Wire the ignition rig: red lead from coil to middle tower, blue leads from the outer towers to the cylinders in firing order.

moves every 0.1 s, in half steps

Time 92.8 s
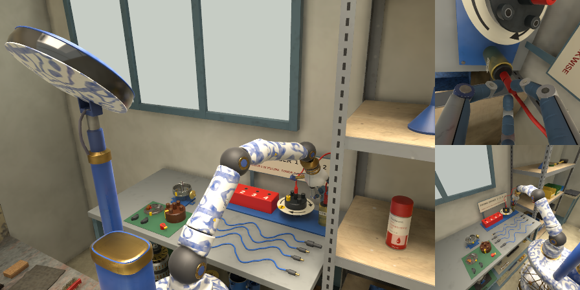C521 R599683567537588530563452561017t500485644i512507645m483511646e510615502

R451482477465468480500t500492501i509505501m495502500
R451492477459464480500t500491502i510505501m495502501
R452502478456462480500t500492502
R456508480455462481500i504502501
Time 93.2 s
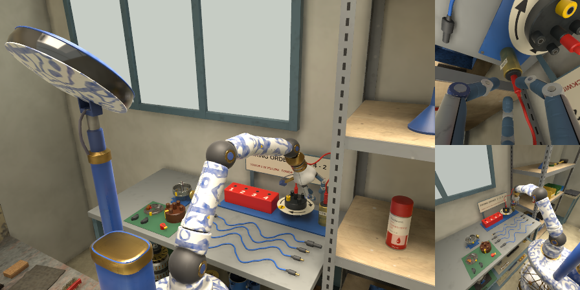C521 R589681561545588516537465586032t500477646i521512646m479513646e500609500

R459514483454464484500t500498501
R461518483453464485500i501501500m499500500e461498516
R461518483451462487500e462500517
R464520483453464488500
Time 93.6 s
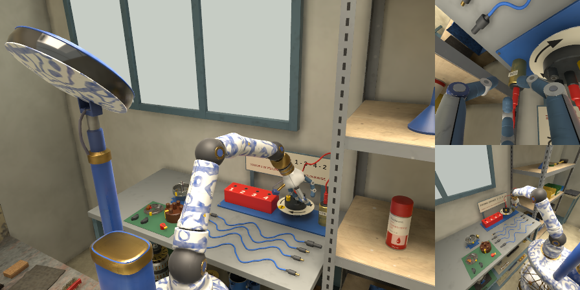C521 R581684557553585501508494599035t500475647i522513646m478513646e491608503

R466522485452466491500
R466524485451466492500
R467526484448466495500
R470528484448468495500
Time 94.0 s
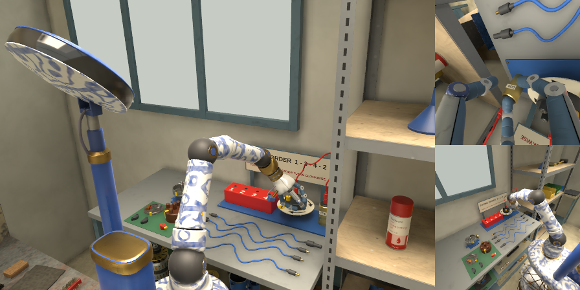C521 R574689553560579486483529594036t500475647i523513646m478513646e486609506

R470532484448468498500
R470532484448470501500
R473536481448470501500
R476538481446472502500
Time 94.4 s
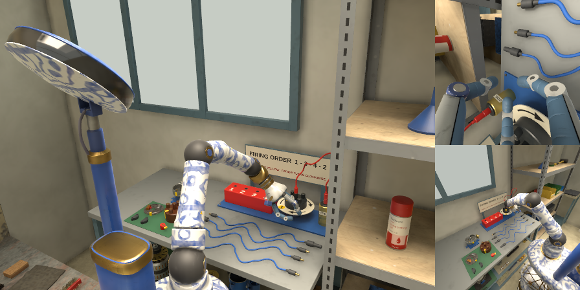C521 R569695549565571474466558574036t500475647i523513646m478513646e482612511

R479544479444472503500
R485546476449476505500
R499548474459482504500t500499500
R512544474471488504500
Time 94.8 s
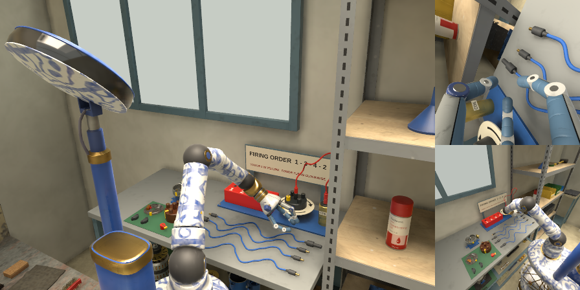C521 R566706543570559461452580536036t500474647i523513646m478513646e481618518

R511528482484494503500
hold
hold
R500500500
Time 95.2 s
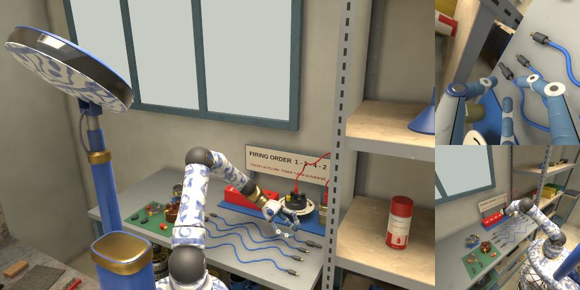C521 R567709541571557458450582529036t500474647i523513646m478513646e482621520

R503502500
R513514497
R523526493501502502500
R532532488503504503500
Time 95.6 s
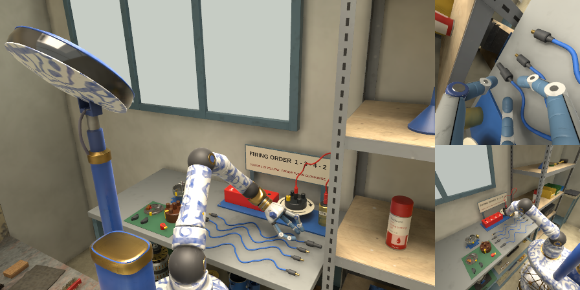C521 R570713540570558458450581530036t500474647i523513646m478513646e484623521

R536530487
R534522484
R529514485
R522508486
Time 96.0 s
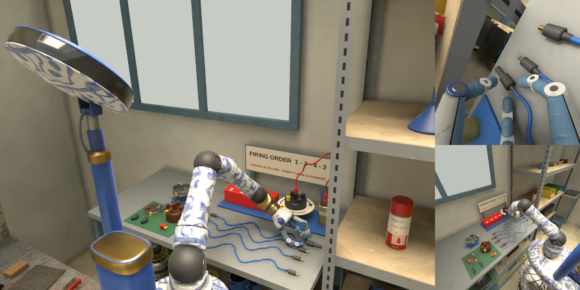C521 R577717537569559458450581531036t500474647i523513646m478513646e488626523

R519504489
R515500490
R512500492
R507504496
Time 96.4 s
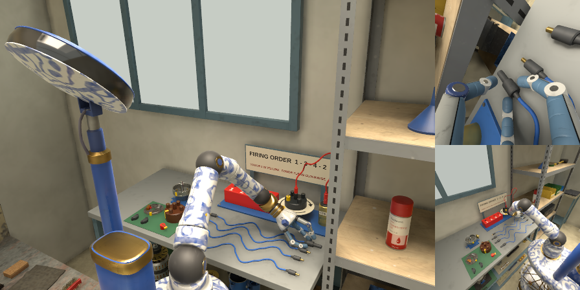C521 R580718535569559458450581531036t500474647i523513646m478513646e490626523

R504508499
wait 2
Ri500501501
hold
Rm500501501
R500506500
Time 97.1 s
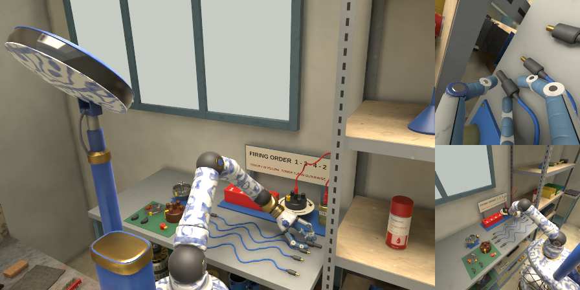C521 R580719535569559458450581531036t500474647i522512647m478512646e491627523

R500510500
hold
Ri501504501m499504501
Ri501505501m499505501
Ri501506501m499506501
Rt500503500i497503501m503503501
R502504499t500505500i495501501m505501501
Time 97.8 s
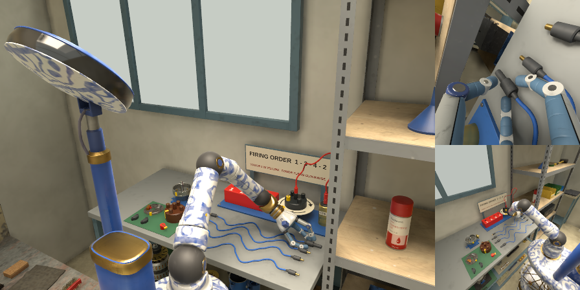C521 R580719535569559458450581531032t500475647i522509646m478509646e491627524

R500504500t500505500i495500500m505500500
Rt500505500i494500500m506500500
R500504500t500505500i494499500m505499500
R500506500t500505500i497501500m502501500
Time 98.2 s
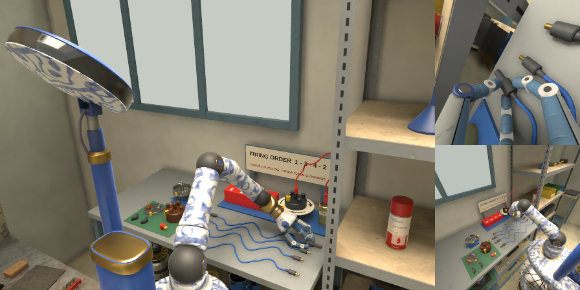C521 R580720535569559458450581531022t500481647i517507647m483507647e491628524

Rt500505500i500502500m500502500
Rt500501499i496501499m504501499
Rt500504497i492499497m508499497
Rt500507496i488497495m512497495
R500504500t500509496i487496494m513496494
Rm512497495
hold
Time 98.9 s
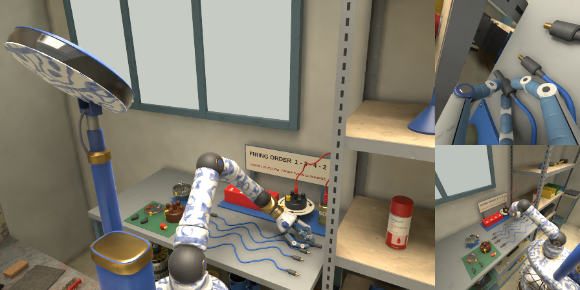C521 R580720535569559458450581531017t500483646i515506646m485506646e490628524

R500502500t500509496i487496494m513496494
R500492500t500511495i486495493m514495493
R498480501501502502500m514494493
R497466503508504501500i486494493
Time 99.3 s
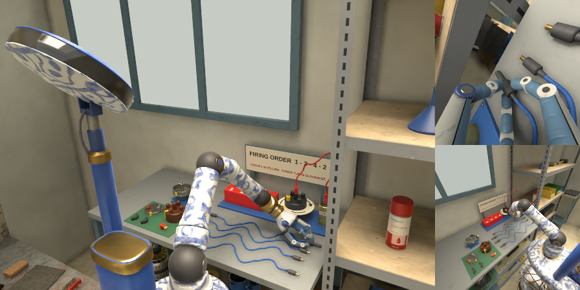C521 R580719535569559458450581531015t500485645i514506645m486507645e490627523

R494456505518506500500i486493493m514493493
R489444512530510501500
R484434519541516501500
R478432527548520503500
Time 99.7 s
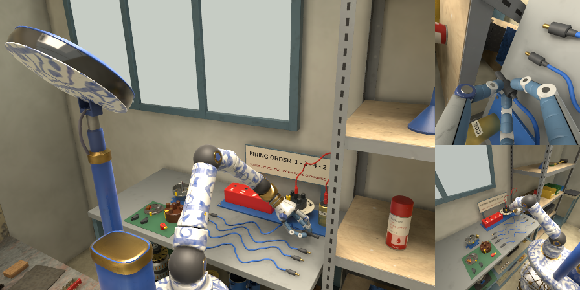C521 R578707538566567466453572551015t500485645i514506646m486507645e489616514

R472438535551522504500
R469446540552524505500
R467454542553526507500
R467460544553526509500
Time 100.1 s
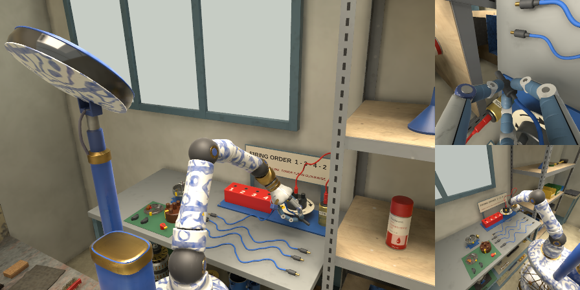C521 R571696547558579483463545581015t500485645i514506646m486507645e487607504

R465464549552526511500
R465470549549528513500
R467474550548528516500
R467478550548528519500
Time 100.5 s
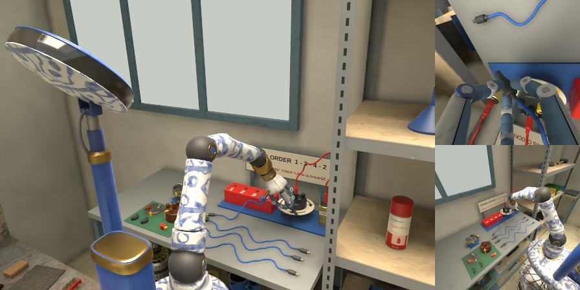C521 R563689558549587503479509597015t500485645i514506646m486507645e486603497

R465482551548528519500m513492493
R465484554547530520500
R465486557544528523500
R466490561544528526500
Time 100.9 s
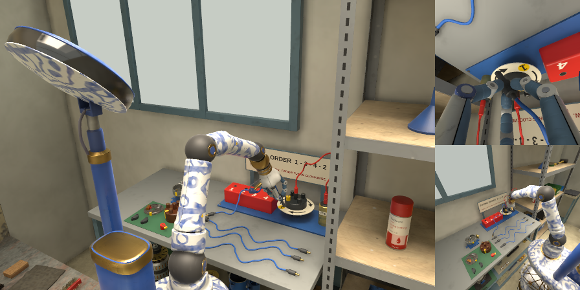C521 R555686570538589523502474597015t500485645i514506646m486506645e486601494

R467494566543530529500
R467498571542530530500
R468502576538526528500
R475508572527516519500
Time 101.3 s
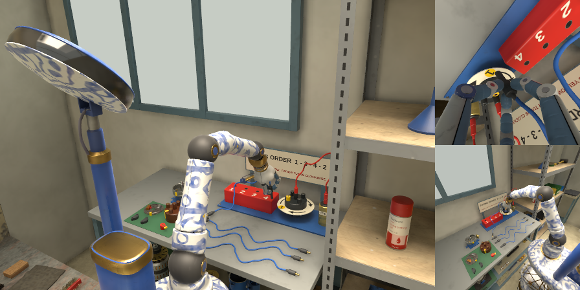C521 R548685586527587542530451582015t500485645i514506646m486506645e488603496

R486512563515508511500e503522537
R496514554e504524539
R503514540503500500500e508522530
R504508520
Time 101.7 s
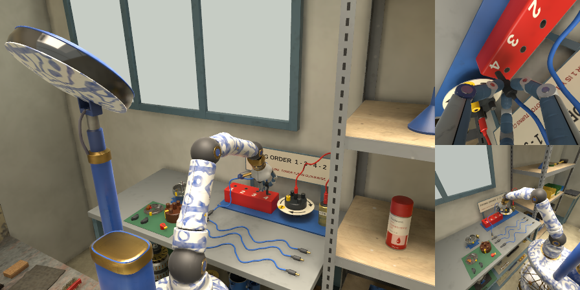C521 R546687597524585547536447577015t500485645i514506646m486506645e489607503

R501502507
hold
hold
hold
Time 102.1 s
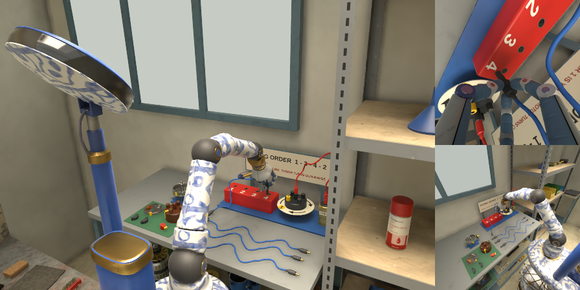C521 R546688598525585547535447577015t500485645i514506646m486506645e489608504

hold
R505504515501508504500i487492493m513492493
R508508528502514509500
R508510528502510506500
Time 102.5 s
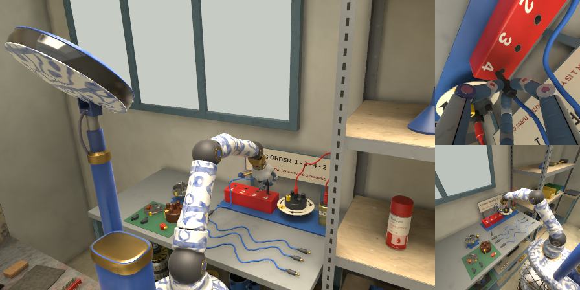C521 R547689601524585546541448575015t500485645i514505646m486506645e490610507

R509510516
R508508509
R508506506
R507506502
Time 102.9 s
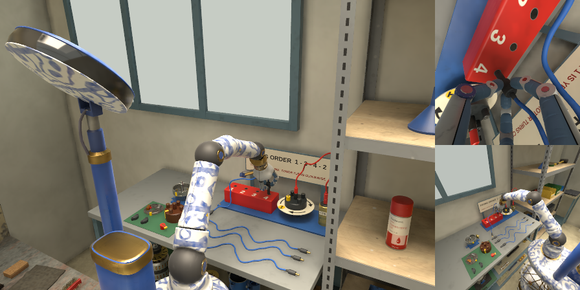C521 R549691604524585546543448574016t500484646i515505646m485505646e491613509

R506506500
R504508502i484494492
R501508502
R499510498
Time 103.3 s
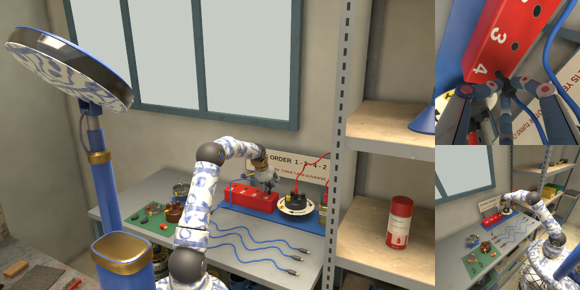C521 R550692604524585547542447574017t500484646i516505646m484505646e492614510

R497512497
hold
hold
hold
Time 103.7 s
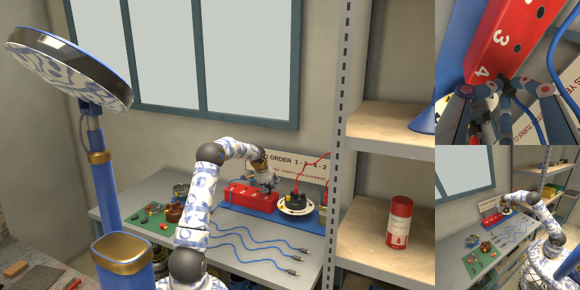C521 R549694604524585547542447574017t500484646i516505646m484505646e492614510

R500506500t500513494i480493489m519491490
R500512500t500521488i471487480m528486481
R500516500t500524485i467485475m532484476
R500518500i467484474m533483475
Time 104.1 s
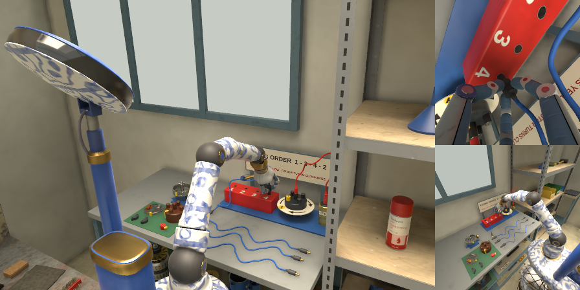C521 R549695604525585547542447573015t500486645i515506646m484506646e492614510

R500522500t500521487
R501522502i467484474m533483475
R500520500
R498524501
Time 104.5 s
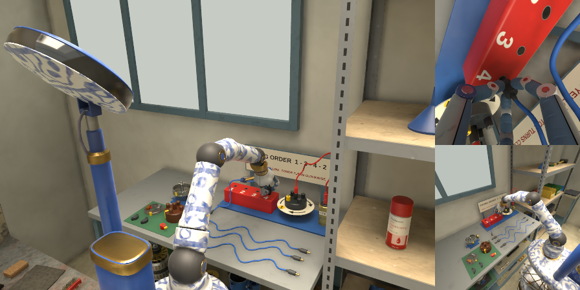C521 R549697604525585547542447573015t500487644i515506646m484506646e493614511

R498528501
R498532501t500521487i468484475m533484475
R498536501497500503500
R500538503
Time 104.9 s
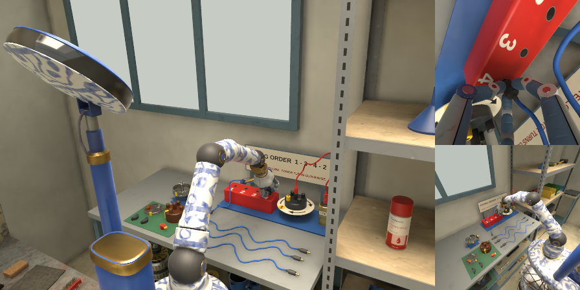C521 R549699604525584547543447573015t500488643i515507646m485508646e493615511

R500530500
R500528500
hold
hold
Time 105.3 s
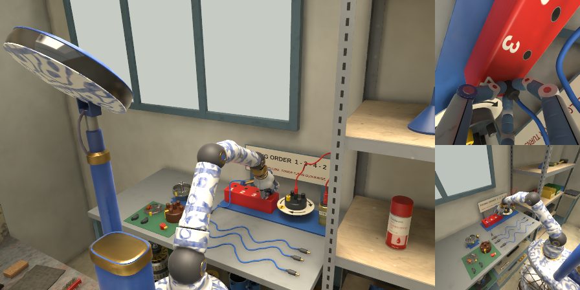C521 R549700604525584548543446573014t500490643i515508645m485509645e493615511

R500518503
R498510501
R500502500
R500494500
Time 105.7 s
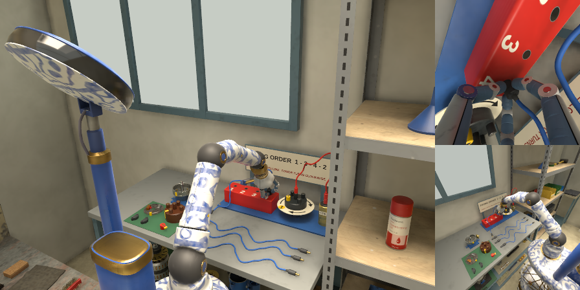C521 R549700604524585547543447573015t500489643i515507645m484508646e493615511

R500492500
R499490498
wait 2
R499494498t500511494i482491490m518491490
R499496498t500501500i499500500m501500500
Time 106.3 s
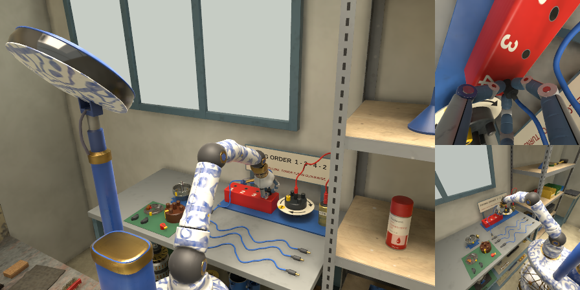C521 R549699604524585546543448574015t500488644i516506645m484507646e493615511

Rt500499500i501501500m499501500
R497492497i501501500m499501500
R494480490t500499499i501501499m499501499
R489464481t500498499i501501499m499501499
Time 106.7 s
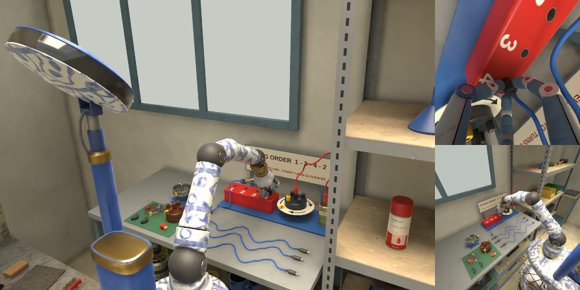C521 R549697603524585547543447574020t500486644i518508646m481509646e492613510

R481448472t500492501i504503500m497503500
R472436468498500501500t500495502i501502501m500501501
R457420463491504508500t500496502i500502501m501501501
R440412465485508516500
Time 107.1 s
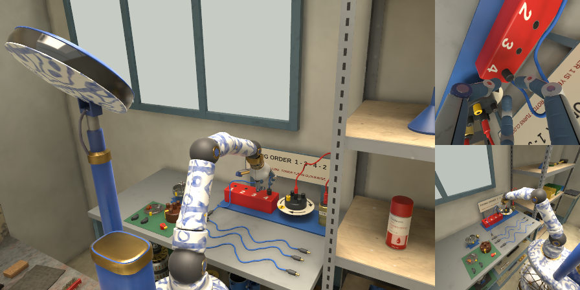C521 R543684596523586545544450574027t500480646i520510646m481510647e487606502

R421414473476510524500t500499501
R407426485471512528500
R395448504465514530500
R385468517464516531500
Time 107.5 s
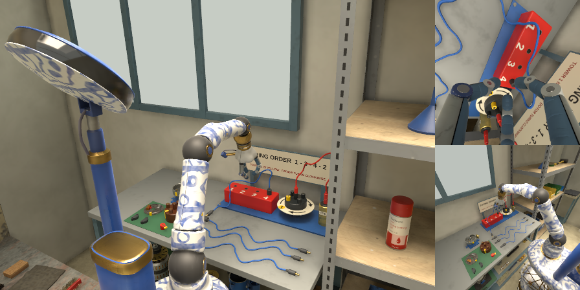C521 R523668592509596526558474577027t500479647i519510646m482510647e483606503

R380492530461516531500
R383516536461516528500
R390548532463516527500
R401574523463516527500
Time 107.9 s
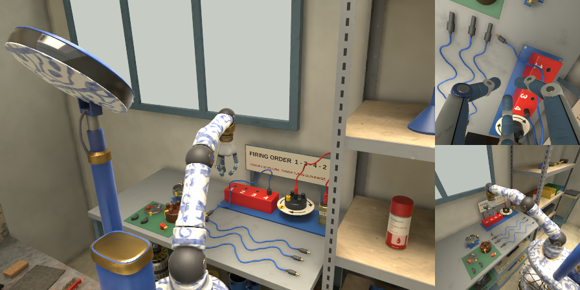C521 R499671597491600499569507572027t500479647i519510646m482510647e483622521

R421596510466514525500
R443612504470512521500
R464610507482506513500
R479602516492502507500
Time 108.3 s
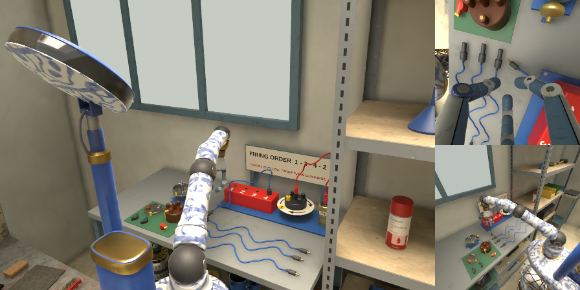C521 R485692599477595480572531563027t500479647i519510646m482510647e483639532

R491586514497500503500
R497566505
R498536501
hold
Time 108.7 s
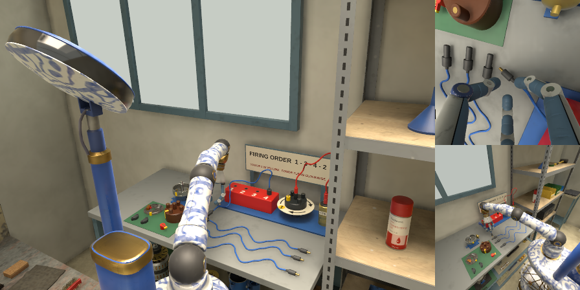C521 R484706600476594478571533562027t500479647i519510646m482510647e483644534

hold
hold
hold
R503514497494504508500
R505528496488506516500
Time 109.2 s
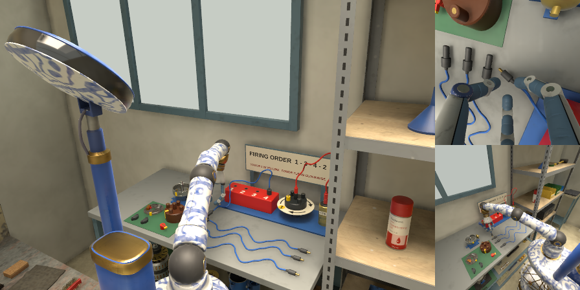C521 R484707600474594477571535561027t500479647i519510646m482510647e484646535

R505534496488506516500
R499530493489504512500
R495522491
R495518494
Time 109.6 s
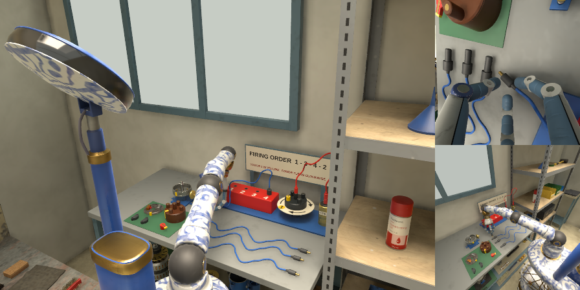C521 R484713599465589471570546556027t500479647i519510646m482510647e488656537

R496508495
hold
hold
hold
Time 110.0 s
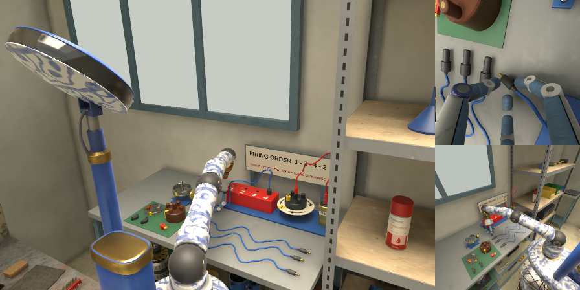C521 R483715598465589471569545556027t500479647i519510646m482510647e487654537

R496510498
R493520495498502501500
R492520494
R495514494t500503500i498499500m503499500
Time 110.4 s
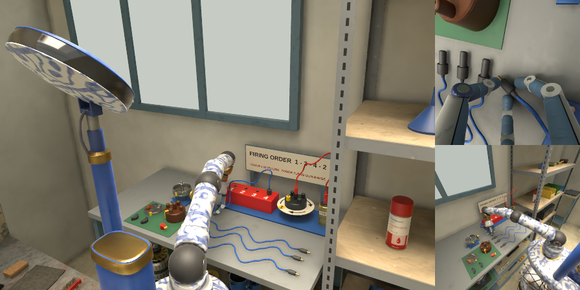C521 R482718597464589471570546555027t500479647i519510646m482510647e487653537

R496508495t500505500i496498500m505497500
R499506498t500505500i496498500
Rt500501500i496498500m505497500
Ri496498501m502499500
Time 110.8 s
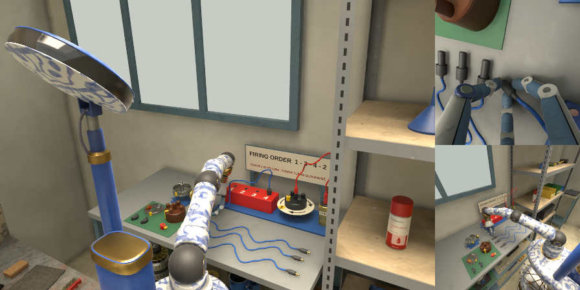C521 R482719597464589471570546555019t500482647i515508646m486508647e486652537

R500504500i498500500m500500499
R500504500t500506498i497499498m505498498
Rt500510496i493497496m509496495
Rt500510496i492496496m511495495
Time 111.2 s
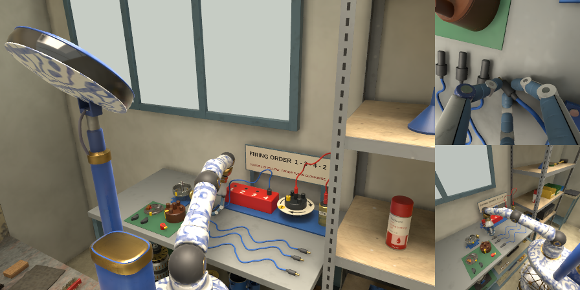C521 R481719597464589471570546555016t500483647i514507646m487507646e486652537

Ri492496496
hold
R501500502t500510496i490495495m511494495
R501490502t500512495i488494494m512493494
R503476500502500499500i488494493m513492493
